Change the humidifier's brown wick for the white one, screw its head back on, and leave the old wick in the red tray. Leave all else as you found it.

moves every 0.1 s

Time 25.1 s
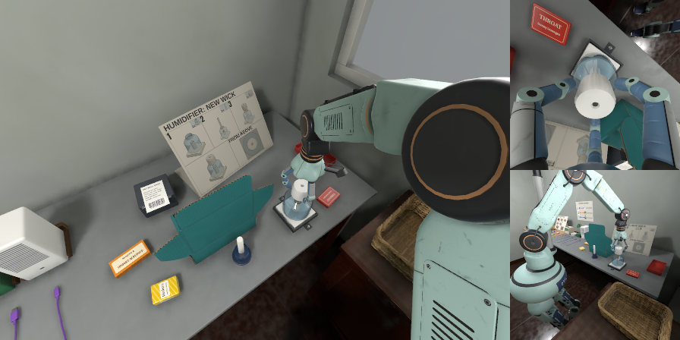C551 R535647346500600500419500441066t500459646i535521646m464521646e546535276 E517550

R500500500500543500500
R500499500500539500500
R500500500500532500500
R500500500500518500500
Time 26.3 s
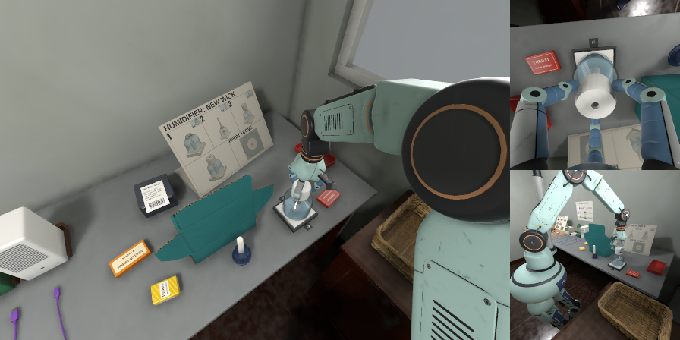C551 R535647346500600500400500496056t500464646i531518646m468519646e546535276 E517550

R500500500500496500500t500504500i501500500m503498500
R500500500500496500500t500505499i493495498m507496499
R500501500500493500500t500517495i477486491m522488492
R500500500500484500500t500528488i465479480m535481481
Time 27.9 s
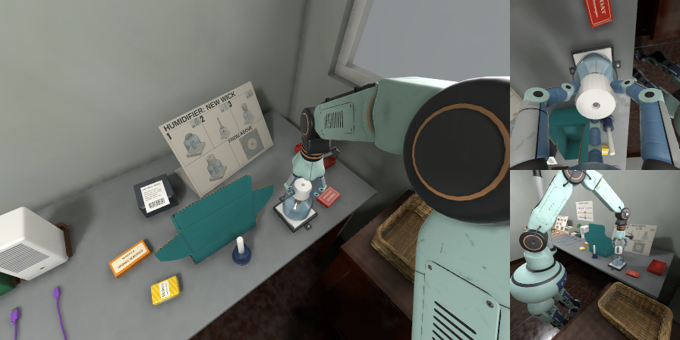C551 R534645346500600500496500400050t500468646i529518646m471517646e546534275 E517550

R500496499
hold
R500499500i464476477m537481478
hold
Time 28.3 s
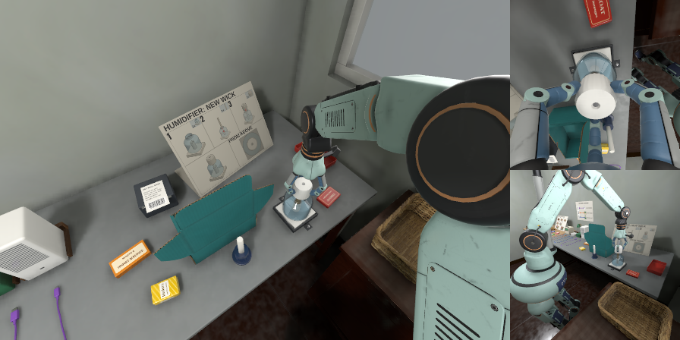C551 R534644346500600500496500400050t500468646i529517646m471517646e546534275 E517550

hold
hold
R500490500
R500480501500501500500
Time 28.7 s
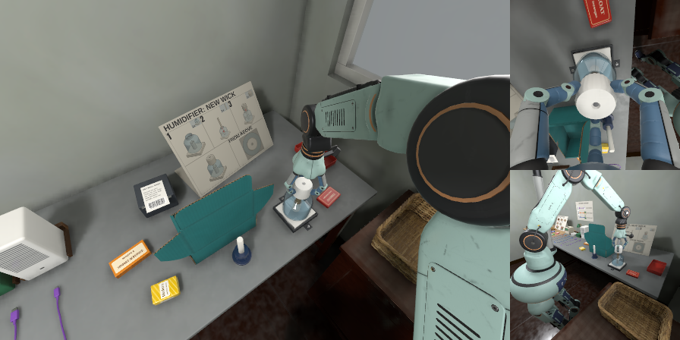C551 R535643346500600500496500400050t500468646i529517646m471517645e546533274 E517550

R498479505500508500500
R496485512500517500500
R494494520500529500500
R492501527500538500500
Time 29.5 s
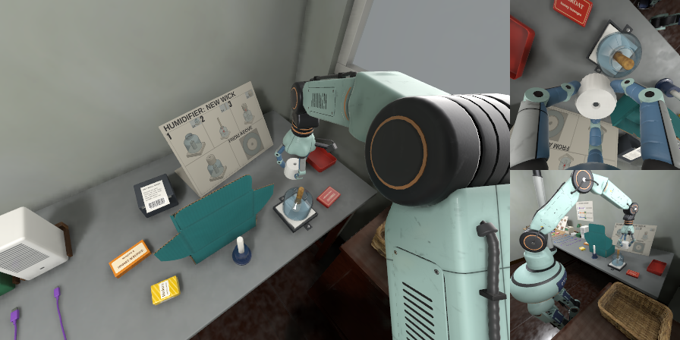C551 R528641364500600499419499441050t500468646i529517646m471517645e543544285 E517550

R490525529501543499500
R490531529501542500500
R491541527501540500500
R492550524501536500500
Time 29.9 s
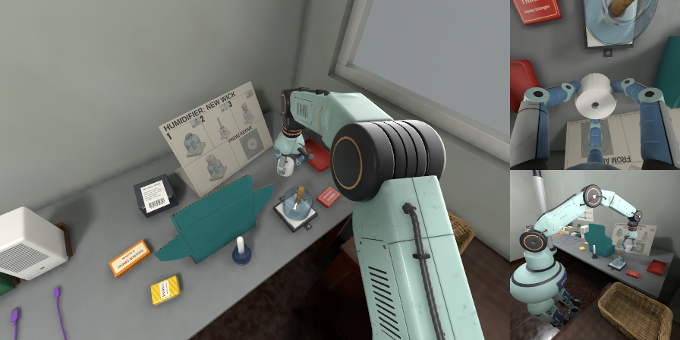C551 R524654376500600499400500501050t500468646i529517646m472517645e539561297 E517550

R495551517501524500500
R497547509501513500500
R499536504501506500500
R500525501
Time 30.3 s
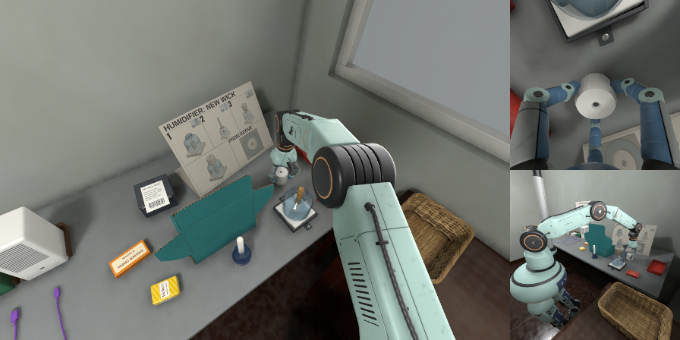C551 R522674381500600499403500525050t500468646i529517646m472517645e537577303 E517550

R501513500
R500506499
R500502500
hold
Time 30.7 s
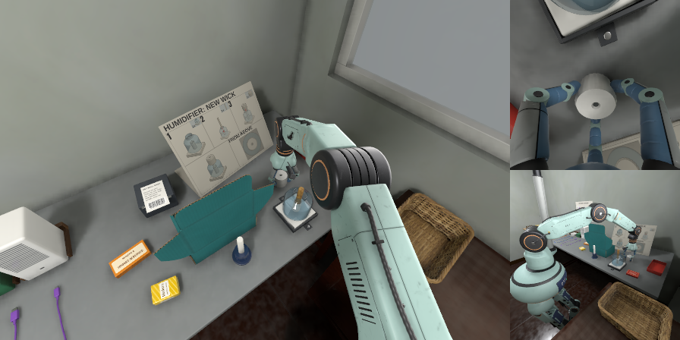C551 R522678381500600500403500525050t500468646i530517646m472517645e537579304 E517550

hold
Rt500523491i470482485m528484486
R500500500t500508498i489493497m510494497
Rt500499500i501500500m499500500
Rt500497500i502501500m498502500
R500500500t500496500i504502500m497502500
Rt500490500i507504500m492504500
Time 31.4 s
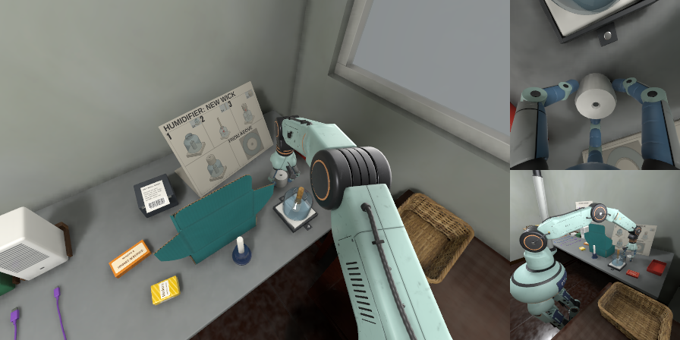C551 R523678381500600500403500525057t500464646i532519646m469519646e537579304 E517550

hold
Rt500495500m495502500
hold
R500498500m500500501
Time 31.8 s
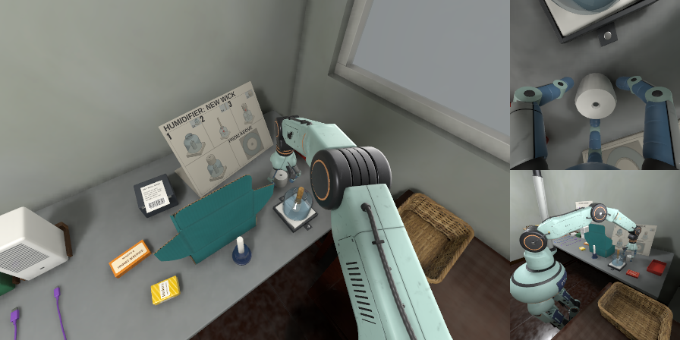C551 R523678381500600500403500525072t500456646i538522646m462522646e537579304 E517550

R500495500m500500501
R500489500
R500484500
R500480500
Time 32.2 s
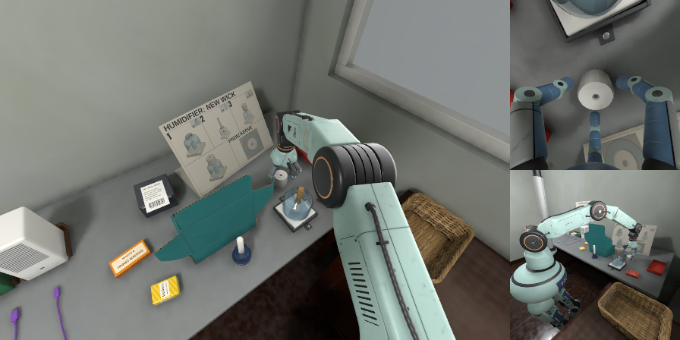C551 R523672381500600500403500525072t500456646i538522646m462522647e538576303 E517550

R500481500
R500487500
hold
hold
hold
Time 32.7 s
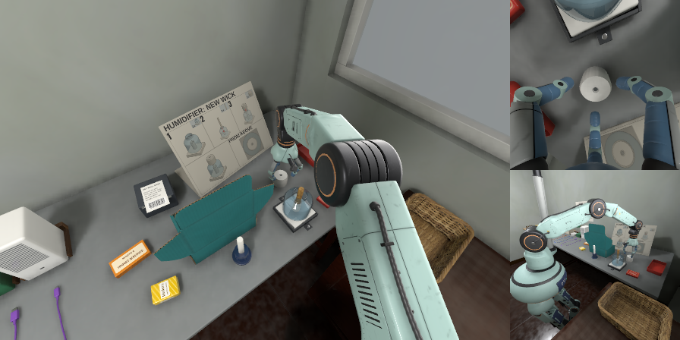C551 R523668381500600500403500525072t500456646i538522646m462522647e538573302 E517550

R500491499t500511501i490494501m510494500
R500479498500502500500
R502467493502506500500t500512500i489494500m511494500
R504460487504512501500t500504499i495497499m505497499
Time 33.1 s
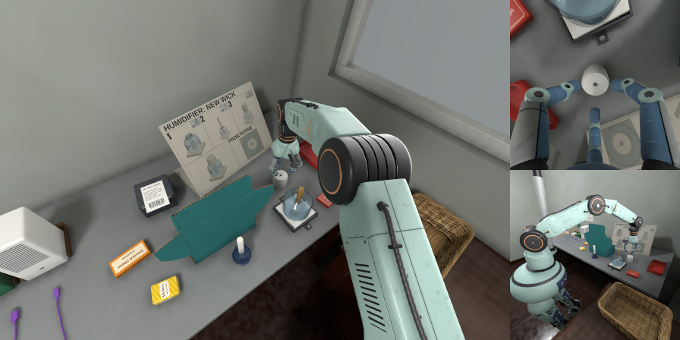C551 R523660380500600501404500529050t500468647i529517647m471517647e538567299 E517550

R507458477506521502500t500514495i482490493m517490493
R511461467508529503500t500505499i493496498m506496498
R512468461510533504500t500514495i482490492m517490492
R512477459510535506500t500500501i499499501m501500501
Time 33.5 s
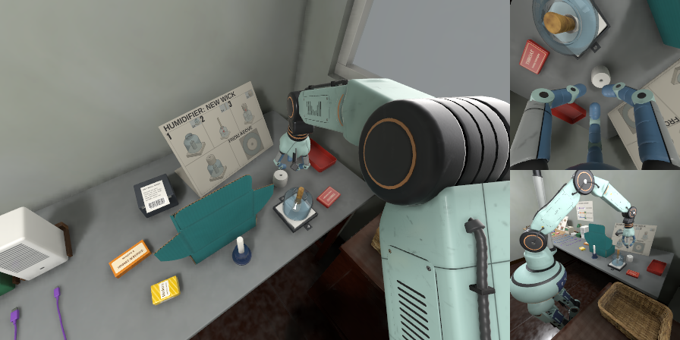C551 R527643368498599515423489563023t500478644i516509643m484509642e543541283 E517550

R513484458510536508500t500495503i508504504m493504504
R513489459510535509500
R511493463508531510500m493504503
R509496469507526509500
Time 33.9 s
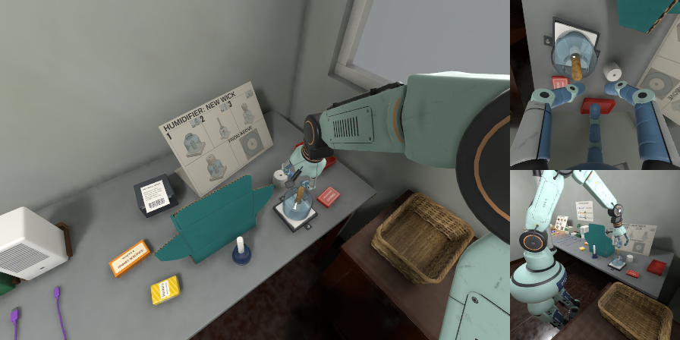C551 R532638351496595531467469589035t500474647i523512646m478513646e548525264 E517550

R507498477505520507500t500499500i501501500
R505500485503513505500
R502500493501506503500
R501500498
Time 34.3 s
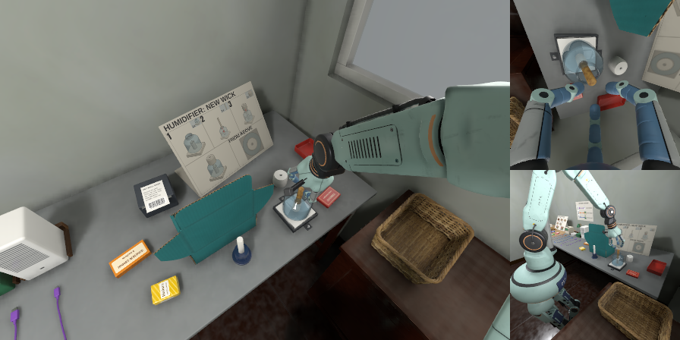C551 R535637344495593537489462592038t500473647i523513646m477513647e549521256 E517550

R500500500
hold
hold
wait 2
R499508503t500503499i496498499m504498499
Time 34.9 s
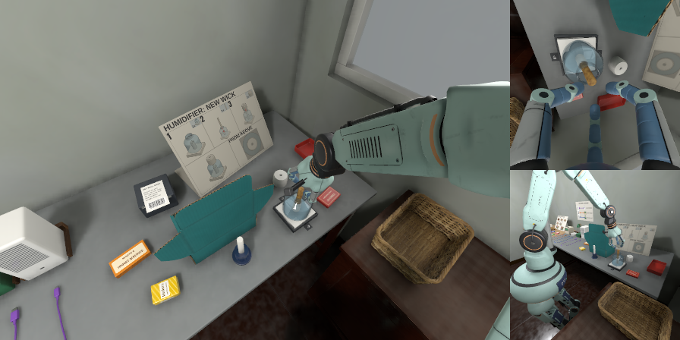C551 R535637344495593537489463592038t500473647i523513646m477513647e549521256 E517550

R498517506t500512495i485491493m515491493
R499521506500500499500t500504499i495497498m505497498
R499519504t500512496i486492493m514492493
R499517501t500498502i501501502m499501502
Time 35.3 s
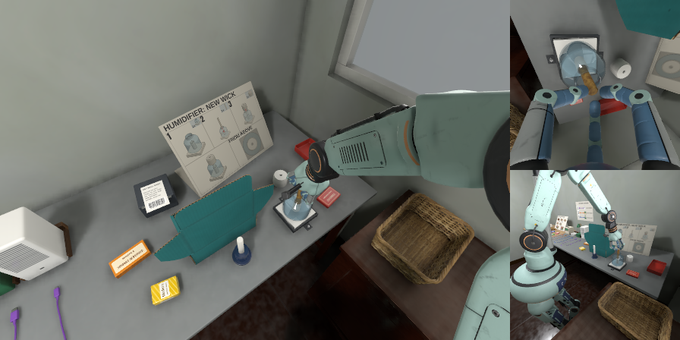C551 R534645346496593537489463592016t500482644i513507642m487507642e548525262 E517550

R500513500t500495503i507504504m492504504
R501509499t500492504i511506506m489506506
Ri508505504m491505504
R500500500t500499500i503502501m497502501
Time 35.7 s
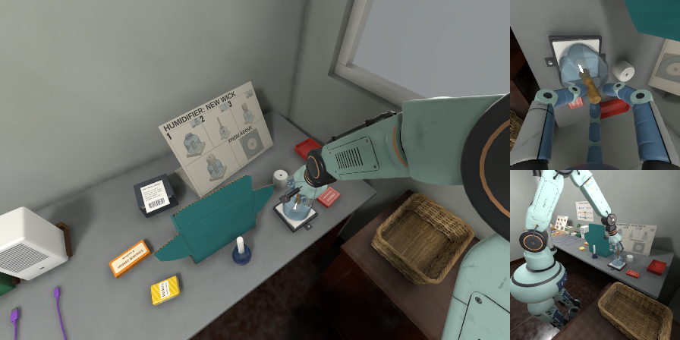C551 R534648346496593537489463592030t500477647i520512647m480512647e548526265 E517550

Rt500499500
Rt500505500i495497499m506497499
Ri495497500m505497500
Rt500505500m505497500
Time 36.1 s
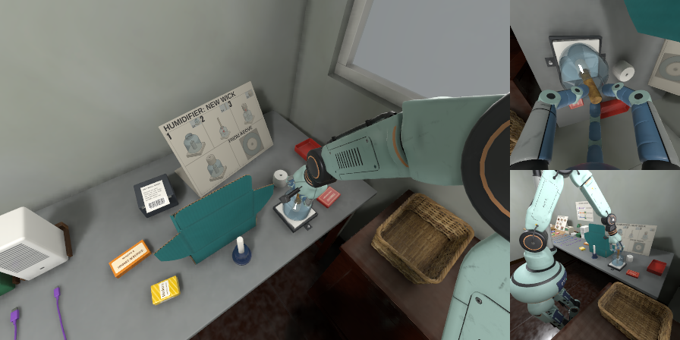C551 R534648346496593537489463592023t500482647i517510647m483510647e548526265 E517550

Rt500505500i496497500m504497500
Rt500505500i495497500m505497500
Rt500505500i495497500m505497500
Rt500502499i498499499m502499499
Rt500505497i494496496m506496496
